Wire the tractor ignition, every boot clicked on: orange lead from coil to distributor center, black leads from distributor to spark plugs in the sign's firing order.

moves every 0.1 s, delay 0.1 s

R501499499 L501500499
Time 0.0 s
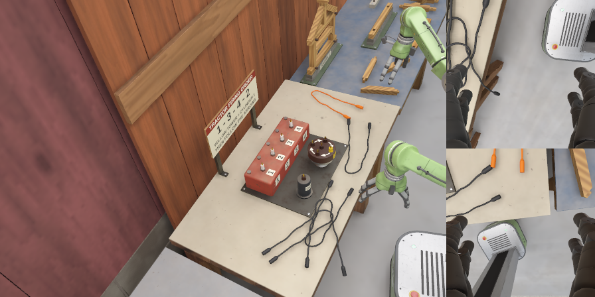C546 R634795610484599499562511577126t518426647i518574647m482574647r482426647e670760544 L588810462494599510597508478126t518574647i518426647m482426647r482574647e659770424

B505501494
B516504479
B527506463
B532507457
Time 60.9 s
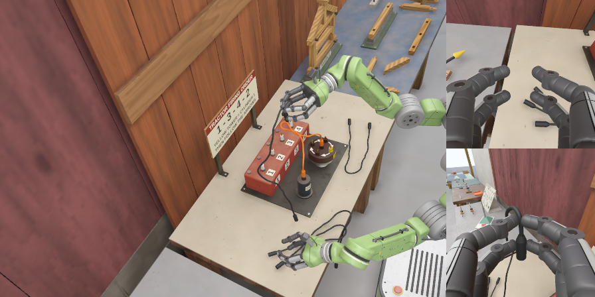C546 R512727496414517453452500588002t518491645i518509644m482512645r482488645e620771525 L500807418423550539545500589026t518521647i518479647m482479647r482521647e616794427

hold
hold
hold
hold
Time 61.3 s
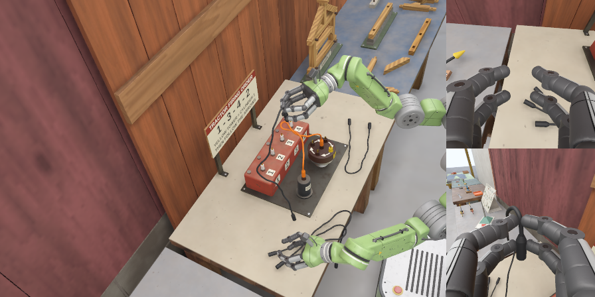C546 R512727496414517453452500588002t518491645i518509644m482512645r482488645e620771525 L500807418423550539545500589026t518521647i518479647m482479647r482521647e616794427

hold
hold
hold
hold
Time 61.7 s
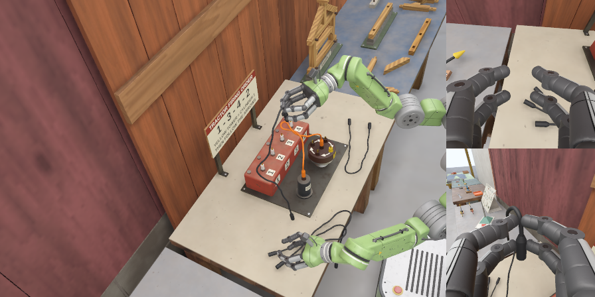C546 R512727496414517453452500588002t518491645i518509644m482512645r482488645e620771525 L500807418423550539545500589026t518521647i518479647m482479647r482521647e616794427

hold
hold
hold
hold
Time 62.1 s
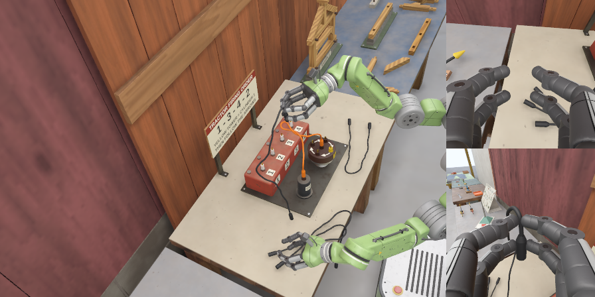C546 R512727496414517453452500588002t518491645i518509644m482512645r482488645e620771525 L500807418423550539545500589026t518521647i518479647m482479647r482521647e616794427

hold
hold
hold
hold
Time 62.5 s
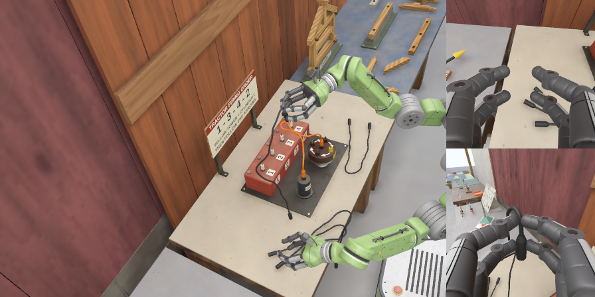C546 R512727496414517453452500588002t518491645i518509644m482512645r482488645e620771525 L500807418423550539545500589026t518521647i518479647m482479647r482521647e616794427

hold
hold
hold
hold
